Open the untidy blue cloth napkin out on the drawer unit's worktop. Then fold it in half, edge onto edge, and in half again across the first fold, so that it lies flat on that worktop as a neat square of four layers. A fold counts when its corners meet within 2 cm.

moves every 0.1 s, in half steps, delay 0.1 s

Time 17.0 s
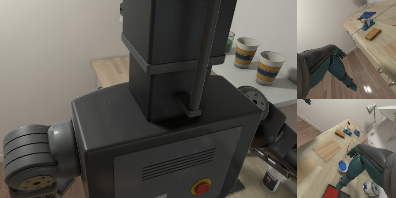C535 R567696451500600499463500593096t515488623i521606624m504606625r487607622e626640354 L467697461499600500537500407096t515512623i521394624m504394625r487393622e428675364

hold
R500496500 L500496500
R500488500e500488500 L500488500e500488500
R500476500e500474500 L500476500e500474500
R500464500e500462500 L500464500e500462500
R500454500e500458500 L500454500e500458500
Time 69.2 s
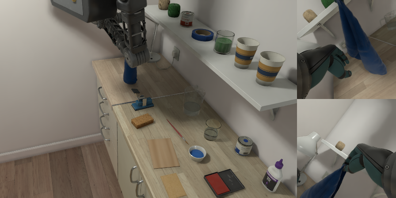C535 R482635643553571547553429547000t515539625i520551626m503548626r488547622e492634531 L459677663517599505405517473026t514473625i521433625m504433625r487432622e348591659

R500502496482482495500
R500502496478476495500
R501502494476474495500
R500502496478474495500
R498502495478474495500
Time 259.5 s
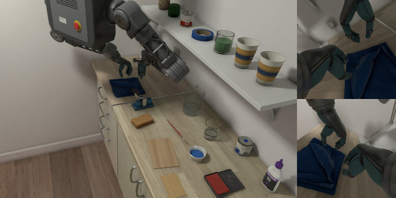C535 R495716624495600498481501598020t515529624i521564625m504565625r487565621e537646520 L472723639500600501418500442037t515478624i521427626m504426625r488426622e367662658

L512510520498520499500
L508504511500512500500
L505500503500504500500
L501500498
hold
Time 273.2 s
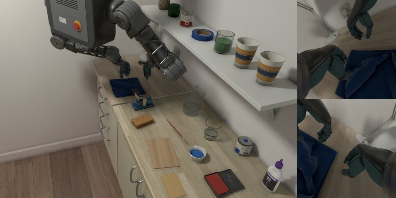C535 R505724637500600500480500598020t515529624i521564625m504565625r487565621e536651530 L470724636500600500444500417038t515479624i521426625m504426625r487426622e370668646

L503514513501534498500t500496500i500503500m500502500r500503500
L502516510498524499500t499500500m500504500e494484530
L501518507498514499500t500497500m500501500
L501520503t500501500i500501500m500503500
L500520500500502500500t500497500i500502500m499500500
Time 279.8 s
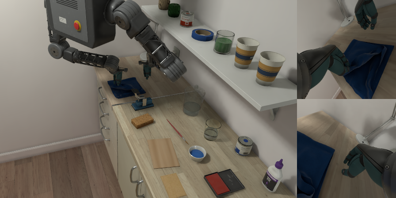C535 R505724637500600500480500598020t515529624i521564625m504565625r487565621e536651530 L462726614500600500492500400000t515458622i521444625m504445624r487448621e374674620

L499504493500490500500
hold
L500500500
hold
R499500497m500499500
R493502492500498500500
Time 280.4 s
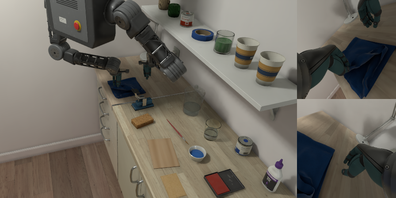C535 R505724637500600500480500598020t515529624i521564625m504565625r487565621e536651530 L462727612500600500499500400000t515458622i521445625m504445624r487448621e375674616

R484504483500496500500i500499500r500498500
R477508475499494502500t501505499i500497499m500499499 L500500500499500497500
R471510470499492502500t500501501i500499500m501500500r500497500
R470510467501490503500t500503500i500498500m500499500 L500500500500500496500
R470510467500490504500t500502501i500498501m500497501r500498500 L498500499501500494500
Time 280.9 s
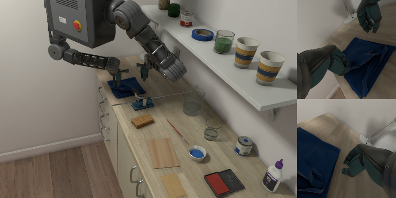C535 R500726631499600500476500597016t515531624i521562625m504563625r487562621e536650527 L462727612502600500499500400000t515458622i521445625m504445624r487448621e375674616

R471512468498490504500t500503500i500498500m500499500 L498502499501500494500
R473514473499492502500t500500501m500499500 L497502501499500493500
R480516481t500501500m500499500 L499500502499500493500
R488520487499498502500 L500500500501500494500
R494524495 L500500500500500496500
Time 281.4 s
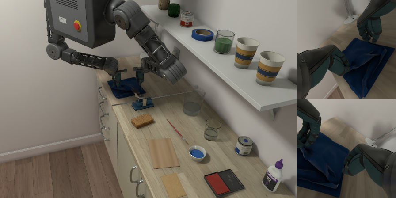C535 R493729624497600500469500595012t515533625i521560625m504561625r487561621e535650523 L462727612508600500499500400000t515458622i521445625m504445624r487448621e372673617

R498524499m500499500 L500500500500500496500
R497522501
R498518499
L500506496
Rt500499500 L500510491
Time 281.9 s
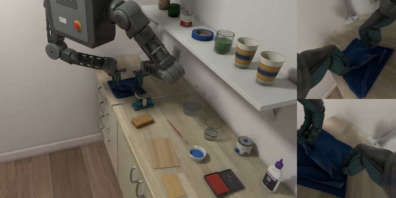C535 R493735624496600499469500595011t515534624i521560625m504560625r487561621e533652524 L462727612510599500499500400000t515458622i521444625m504445624r487448621e371673617

L502512487
L502512487e507500499
Rm500501500 L501512489
L500510491
L502510492
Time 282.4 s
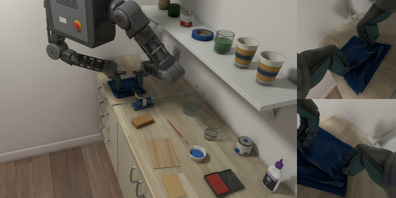C535 R493735624496600499469500595012t515533624i521560625m504560625r487561621e533651524 L462730609510599500499500400000t515458622i521445625m504445624r487448621e372673617

L502510492
L502510492
L502508492
hold
hold
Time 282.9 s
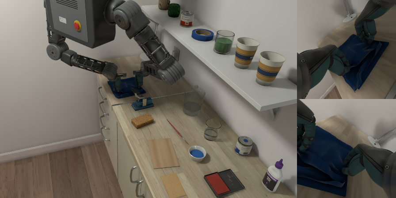C535 R493735624496600499469500595012t515533624i521560625m504560625r487561621e533652524 L463733607510599500499500400000t515458622i521444625m504445624r487448621e373673615

hold
R501500498t500498500i500502500m500504501r500503500
R501500494t500495500i500506500m500507501r500506500
R502500492i500505500m500508500r500505500
R502502492t500495500i500505500m500508500r500505500
R503500495t500496500i500504500m500507500r500504500
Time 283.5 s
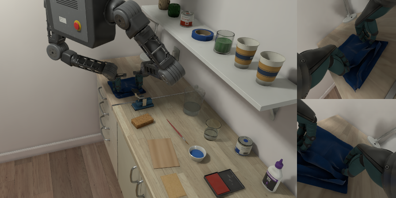C535 R493735623496600499469500595022t515529624i521565625m504567625r487566621e533651523 L463733607510599500499500400000t515458622i521444625m504445624r487448621e373673615

R503500495t500494500i500505500m500508500r500505500
R501500494t500495500i500505500m500507500r500504500
R502502492t500494500i500505500m500507499r500505500
R502500492t500495500i500504500m500503500r500504500
R504500493t500494500i500506500m500502500r500506500
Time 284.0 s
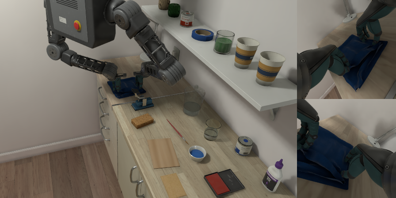C535 R493735621496600499469500595038t515522624i521572625m504577625r487573621e534650522 L463732607510599500499500400000t515458622i521444625m504445624r487448621e373673615

R503500495
R503500495t500494500i500506500m500503500r500506500
R502500492
R502500492t500495500i500505500m500504500r500505500
R501500494t500496500m500503500r500504500
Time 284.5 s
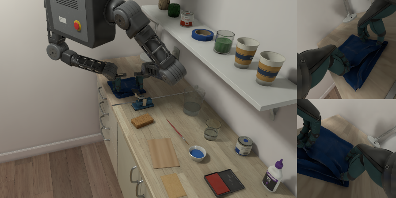C535 R494735619496600499469500595051t515514624i521580625m504580625r487581621e534649521 L463732607510599500499500400000t515458622i521444625m504445624r487448621e373673615

R503500495t500495500i500505500m500504500r500505500
R503500495t500495500i500504500m500504500r500504500
R504500493t500495500i500505500m500505500r500504500
R502500492t500495500i500504500m500505500r500504500
R502500492t500495500i500505500m500505500r500505500
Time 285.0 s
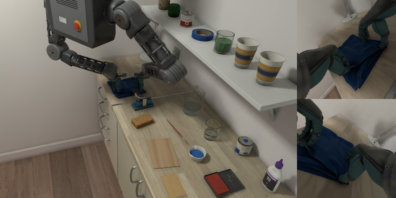C535 R495735618496600499469500595064t515507624i521587625m504587625r487587622e535648520 L463732607510599500499500400000t515458622i521444625m504445624r487448621e373673615

R501500494t500495500i500505500m500505500r500505500
R503500495t500495500i500505500m500505500r500505500
R503500495t500495500i500504500m500505500r500505500
R504500493i500503500
hold
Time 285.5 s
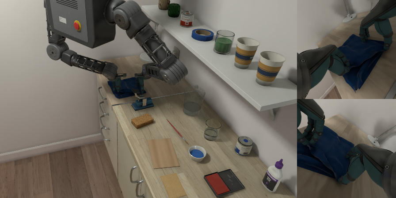C535 R495735616496600499469500595079t515500624i521594625m504594625r487595622e535647518 L463732607510599500499500400000t515458622i521444625m504445624r487448621e373673615

hold
hold
R500492500
R500482500
R501474503
R502470505t500504500i500496500m500496500r500496500
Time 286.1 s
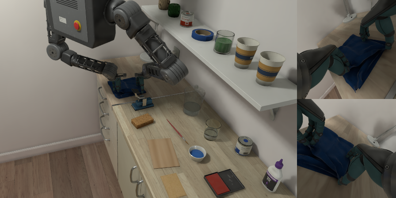C535 R495733616496600499469500595081t515499624i521595625m504595625r487596622e536646517 L463732607510599500499500400000t515458622i521445625m504445624r487448621e373673615

R510472516500504500500i500498500m500498500r500494500
R517478529500508500500t500504500i500496500m500495500r500496500
R522484536500508500500t500504500i500495500m500495500r500495500
R521488538499508502500t500505500i500490500m500495500r500495500
R523488539499510502500i500495500m500495500r500495500
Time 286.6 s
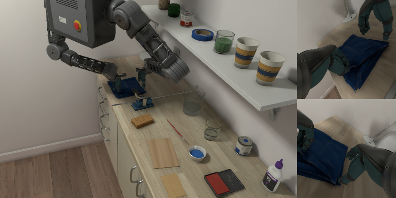C535 R498727621496600499473500596072t515503624i521590625m504590625r487590622e537646519 L463733607510599500499500400000t515458622i521444625m504445624r487448621e373673615

R523488539502510501500t500504500i500495500m500495500r500495500
R518492531502508501500t500504500i500495500m500495500r500495500
R513494522499506502500t500504500m500495500r500495500
R507496513t500504500m500496500
Rt500501500m500500501
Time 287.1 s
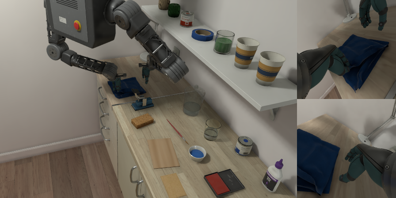C535 R503725629495600499480500598057t515510624i521580625m504583625r487582622e537648524 L463733607510599500499500400000t515458622i521445625m504445624r487448621e373673615

R500500500t500505500i500497500m500499500
Rt500502500i500501500m500499500
R501500498t500504500i500498500m500498500r500498500
R496500489498500499500t500501500m500499500 L500502500
R491502478496500500500t500506500i500495500m500498500r500496500
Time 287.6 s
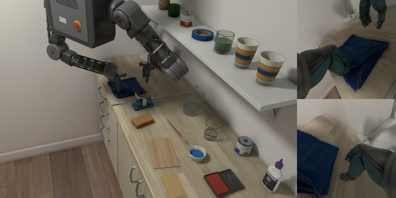C535 R504724629495600499480500598050t515514624i521579625m504580625r487580622e537648525 L463732607510599500499500400000t515458622i521444625m504445624r487448621e373673615

R486504466492500503500t500501500i500499500m500499500 L498502499501500498500
R483504458489500504500t500506500i500497500m500497500r500495500
R483504453489498504500t500503500i500497500m500495500 L500502500499500497500
R481504453489498504500t500504500i500495500m500495500r500495500 L500502500
R481504453487498503500t500504500i500496500m500495500 L500504500
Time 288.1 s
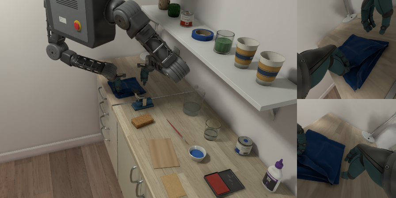C535 R500725619493599491480507598040t515520625i521574625m504576625r487574622e538646520 L463733607512599500499500400000t515458622i521444625m504445624r487448621e373673615

R480504452487500503500t500504500i500495500m500495500r500495500 L500504500500502500500
R480508454487500503500t500504500m500495500 L500502500501502498500
R483510458489500504500m500499500 L500502500
R488514471t500507498i500496499m500498499
R492520480497498501500t500502500i500498500m500499500 L500502500
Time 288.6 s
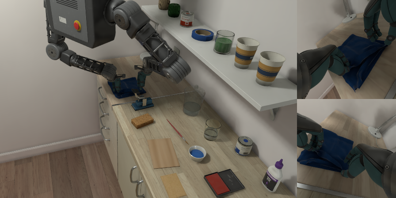C535 R495727608490598481479516596029t515525625i521568625m504570625r487568622e538643516 L462734607513599500498500400000t515458622i521444625m504445624r487448621e372673615

R492524489t500505499i500497500m500497500e499502502 L500502500
R495524493t500497501i500502501m500501501 L500502500499500497500
R497522496t500498500i500502500m500499500 L500502500
R496520496
R500512500t500499500m500499500 L498502499500502500500
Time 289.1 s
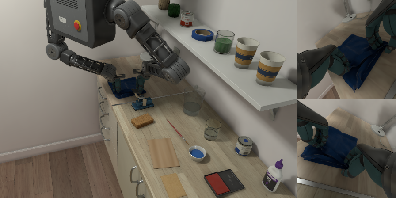C535 R493732605490598481478517596026t515526624i521567626m504568625r487568622e537644515 L463734607514599499498500400000t515458622i521444625m504445624r487448621e372673616

R507504504
R513498506
R513500506
R513500506
R511500505
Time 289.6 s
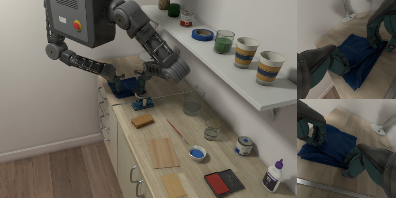C535 R495734606490598481478517596027t515526624i521568625m504568625r487568622e537644516 L462734607514599499497500400000t515458622i521444625m504445624r487448621e372673616

R511500505
R511498505
R507490504
R502482501
R499474502
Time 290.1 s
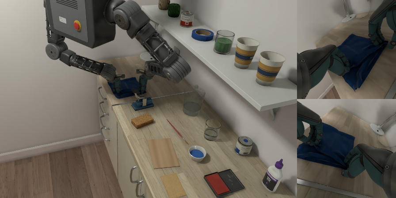C535 R498732607490598481478517596027t515526624i521568625m504568625r487568622e538644517 L462734607514599499497500400000t515458622i521444625m504445624r487448621e371673616

R502472510502502501500
R507476521505502498500
R511484532508502497500
R509490540511504496500
R511492541511504496500
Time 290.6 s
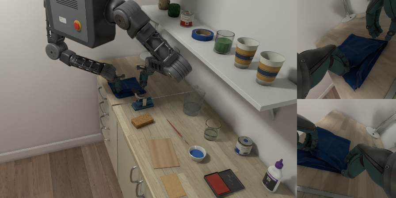C535 R499727612491598485480513597027t515526624i521568625m504568625r487568622e539643517 L462734607514599499497500400000t515458622i521444625m504445624r487448621e371673616

R511494541511502496500
R512492542513502497500
R512492544513504497500
R512494539511504496500
R510496534508502497500
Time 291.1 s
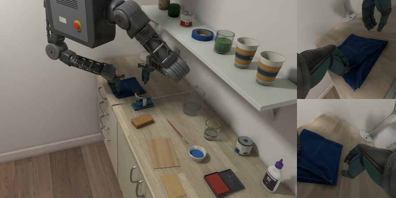C535 R502725624493600495483504599027t515526624i521568625m504568625r487568622e538646521 L462734607514599499497500400000t515458622i521444625m504445624r487448621e372673616

R507496526508502497500
R504498513
L500500500
R500500500
hold
hold
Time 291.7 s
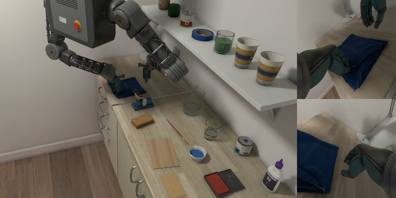C535 R504724628495600500484500599027t515526624i521568625m504568625r487568622e537648523 L462734607514599499497500400000t515458622i521444625m504445624r487448621e372673616

L502498501
L505496503501498503500
L508494502
L506494501500498504500
L506494501
L506496501501498503500
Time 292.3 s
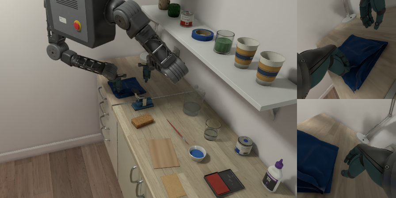C535 R504724628495600500484500599027t515526624i521568625m504568625r487568622e537648523 L463733607511599500498500400000t515458622i521444625m504445624r487448621e373673615

L504498500
L501498498
L500500496t501497499i500503499m500499500r500499500
Lt501504501i500499500m500497501r500494500
L500500496t500508502i500496501m500495501r500492500
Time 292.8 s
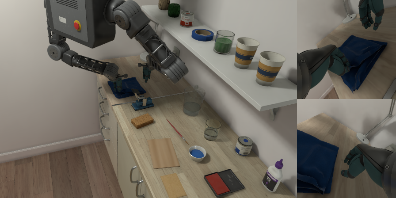C535 R504724628495600500484500599027t515526624i521568625m504568625r487568622e537648523 L464733607511599500499500400000t515458622i521444625m504445624r487448621e375673614

L500500496t500511502i500493501m500494501r500491500
L501500494
L501500494t500506500i500495500m500496500r500495500
L500500496m500497500
L500500496
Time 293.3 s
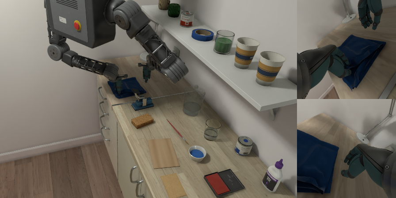C535 R504724628495600499484500599027t515526624i521568625m504568625r487568622e537648523 L464733606511599500499500400017t515469624i521437625m504438625r487437621e375673613

L501498489
L505498482
L505498476
L505496476
L505486482e509502496
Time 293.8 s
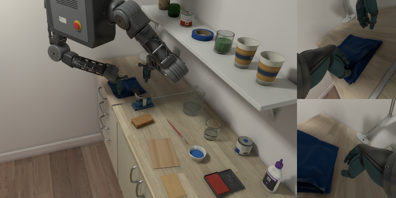C535 R504724628495600499484500599027t515526624i521568625m504568625r487568622e537648523 L465732602511599500499500400019t515470624i521436625m504436625r487436621e376673611

L502474492
L498464504499498502500
L495464511498496504500r500504500
R500500500 L490476524499490506500t501495499i500503499m500502499r500506500
L488488537500482509500t500497500i500503500m500503500r500502500
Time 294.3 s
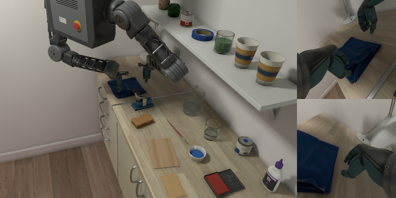C535 R504724628495600500484500599027t515526624i521568625m504568625r487568622e537648523 L465725601509600500501500400019t515470624i521436625m504436625r487438621e377674611

L487496540499480511500i500502500m500501500
L487500540499480511500t500499501i500502501m500503501r500499500
L487500536500482509500t500498500i500501500m500501500
L488500528499486506500t500499500i500502500m500502500
L495500515
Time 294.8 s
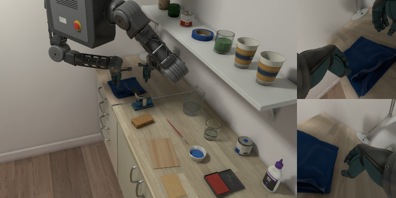C535 R504724628495600500484500599027t515526624i521568625m504568625r487568622e537648523 L461724611501600500518500402012t515466624i521440625m504439625r487439621e377674610

hold
hold
hold
L501508498
L501518498e504500504
L502528496e507500504
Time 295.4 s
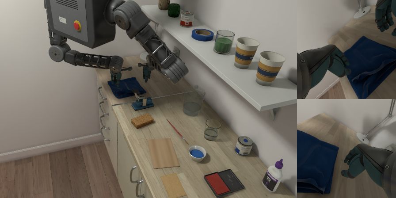C535 R504724628495600500484500599027t515526624i521568625m504568625r487568622e537648523 L461725612500600500519500402011t515466624i521441625m504440625r487439621e377674610

L502532496
L500532496
L499528497
L500522500
L500518500
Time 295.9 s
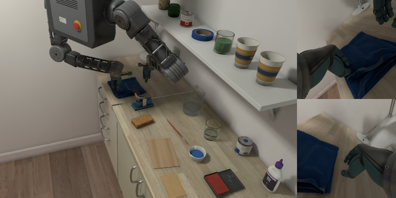C535 R504724628495600499484500599027t515526624i521568625m504568625r487568622e537648523 L461733612500600500519500402011t515466624i521441625m504440625r487439621e378674610

hold
L500504500
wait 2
L502500496t500503500i500497500m500497500r500498500
L503500495t500506500i500494500m500494500r500495500
L502500492r500495500
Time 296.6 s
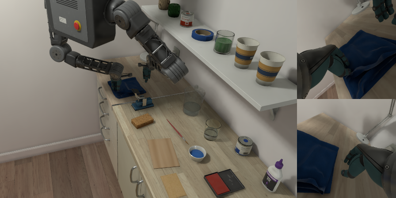C535 R504724628495600500484500599027t515526624i521568625m504568625r487568622e537648523 L461735611500600500519500402012t515467624i521440625m504440625r487439621e379674610

L501500494t500505500i500494500m500495500r500495500
L501500494t500504500i500496500m500496500r500496500
L501500494t500505500i500495500m500495500r500495500
L501500494t500505500i500495500m500495500r500495500
L501500494t500506500i500495500m500495500r500495500
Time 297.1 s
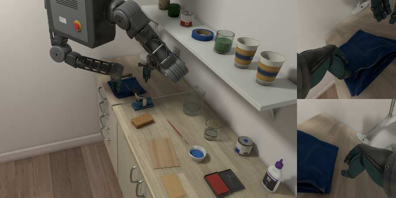C535 R504724628495600500484500599027t515526624i521568625m504568625r487568622e537648523 L461735610500600500519500402028t515474624i521432625m504432625r487431621e379673609

L502500492t500505500i500495500m500496500r500495500
L502500492t500506500i500495500m500495500r500495500
L502500492t500506500i500496500m500496500r500496500
L501500494t500506500i500495500m500495500r500495500
L501500494i500495500m500495500r500496500
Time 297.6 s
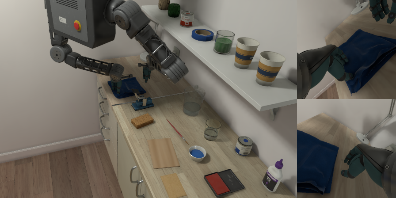C535 R504724628495600499484500599027t515526624i521568625m504568625r487568622e537648523 L462735608500600500519500402043t515482624i521424625m504424625r487423621e380673608

L501500494t500505500i500495500m500495500r500495500
L502500492t500504500i500496500m500495500r500495500
L502500492t500505500i500495500m500495500r500495500
L502500492t500505500i500495500m500495500r500495500
L501500494t500505500i500496500m500496500r500496500
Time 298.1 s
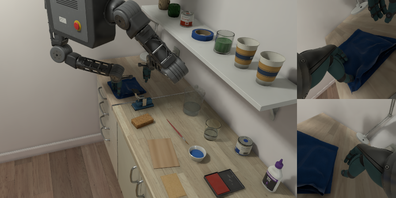C535 R504724628495600499484500599027t515526624i521568625m504568625r487568622e537648523 L462735606500600500519500402057t515489624i521417625m504417625r487416622e381673607

L501500494t500506500i500495500m500495500r500495500
L501500494i500496500m500496500r500496500
L502500492t500506500i500495500m500495500r500495500
L502500492t500505500i500496500m500495500r500496500
L502500492t500506500i500495500m500495500r500495500
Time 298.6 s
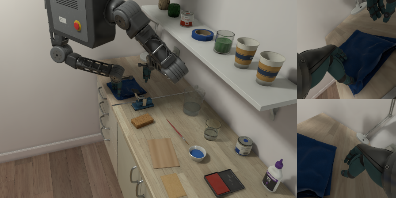C535 R504724628495600500484500599027t515526624i521568625m504568625r487568622e537648523 L462735604500600500519500402071t515496624i521410625m504410625r487409622e381673606

L501500494
Lm500498500
hold
hold
L500490500
L500480500
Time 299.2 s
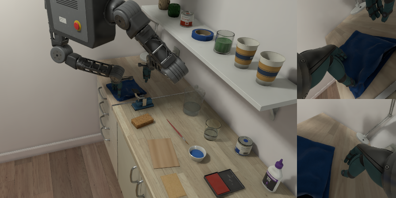C535 R504724628495600500484500599027t515526624i521568625m504568625r487568622e537648523 L463735603500600500519500402081t515501624i521405625m504405625r487405622e382673605

L499472502
L498468504t500495500i500505500m500505500r500505500e497502510
L496470509502512501500t500495501i500502500m500501500r500506500
L493474514502526501500t500495500i500504500m500504500r500504500
L488478519500534500500t500495500i500505500m500505500r500505500
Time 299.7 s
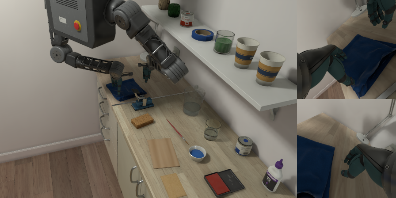C535 R504724628495600500484500599027t515526624i521568625m504568625r487568622e537648523 L462728604500600500517500401075t515498624i521408625m504408625r487408622e380673607

L490480520500534500500t500491500i500510500m500510500r500505500
L492484516500528500500t500497500i500502500m500501500r500505500
L494488513500520500500t500497500i500503500m500504500r500504500
L496494507500512500500m500501500r500504500
Lt500494500i500505500m500504500
